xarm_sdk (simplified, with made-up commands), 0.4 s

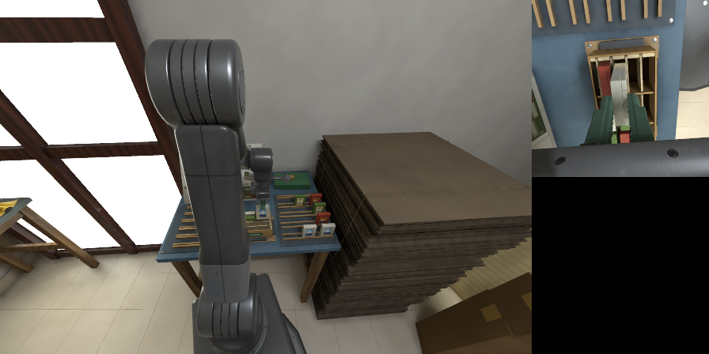R 377 -185 980, 0 1 -100, -96 27 0, 15. Base. Camera -89 -30 1530, 73 -26 -63, -34 -94 0
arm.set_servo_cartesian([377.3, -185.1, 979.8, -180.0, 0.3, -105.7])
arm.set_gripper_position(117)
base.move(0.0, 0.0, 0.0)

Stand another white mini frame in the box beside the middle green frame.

arm.set_servo_cartesian([377.6, -186.0, 931.9, -179.9, 0.3, -105.7])
arm.set_gripper_position(64)
